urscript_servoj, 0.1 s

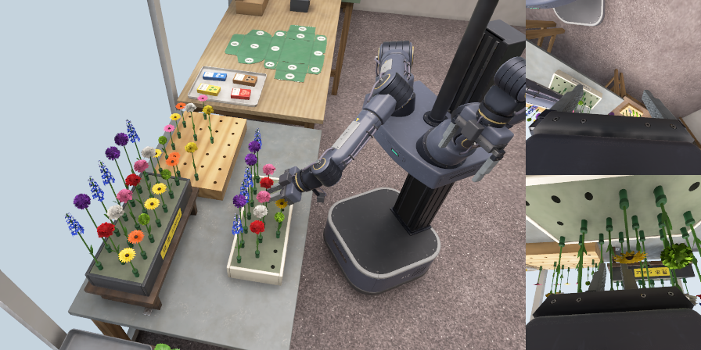R joints -52 93 -47 48 -18 48 87, 669 75 919, 63 -40 -66, 52 85 -2, 26. L joints -26 -22 -25 100 -29 89 -1, 300 371 1234, 19 0 -98, 0 100 0, 110. Torso joints 576. Base. Camera 988 795 1914, -25 -61 -75, -93 37 1
servoj([-0.9063, 1.6150, -0.8267, 0.8302, -0.3162, 0.8306, 1.5249]) # right
rq_move(194) # right
servoj([-0.4603, -0.3773, -0.4283, 1.7518, -0.5067, 1.5455, -0.0239]) # left
rq_move(0) # left
set_torso([0.576])
set_base([0.000, 0.000, 0.0000])

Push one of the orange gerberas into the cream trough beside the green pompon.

servoj([-0.9196, 1.6067, -0.8259, 0.8419, -0.3154, 0.8348, 1.5263]) # right
